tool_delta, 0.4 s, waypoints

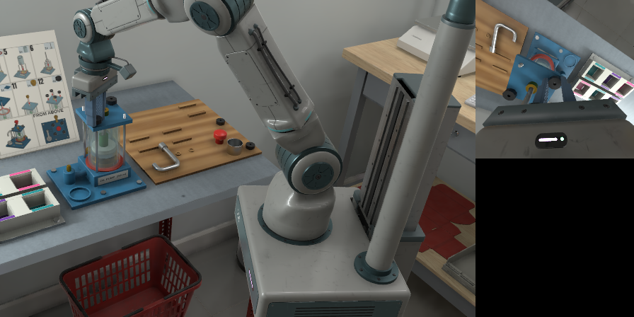R -245 701 1178, -1 100 0, -37 0 -93, 24. Base. Camera 1750, 6 55 83, 99 -12 0

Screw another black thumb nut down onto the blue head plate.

R502499499500500462515 B500500500
